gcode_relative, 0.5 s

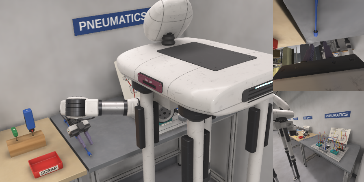R 542 253 61, -69 -13 -72, 18 -98 1, 31. Base. Camera -717 677 892, 79 -47 -39, -53 -85 -6

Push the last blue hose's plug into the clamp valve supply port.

G91 G1 X-3.5 Y1.1 Z-13.8 A-0.2 B0.9 C-1.7 S31.4
